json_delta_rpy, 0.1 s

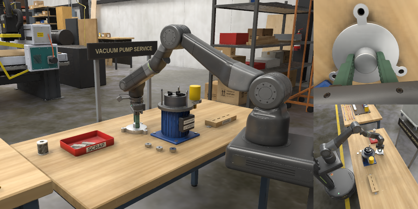R 728 -139 35, 0 0 -100, 70 -71 0, 35. Base. Camera -97 1036 514, 50 -83 -25, -86 -51 0

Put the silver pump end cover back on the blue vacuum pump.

{"arm": {"position": {"x": 0.0, "y": -0.4, "z": 13.6}, "grip": 0.22}}
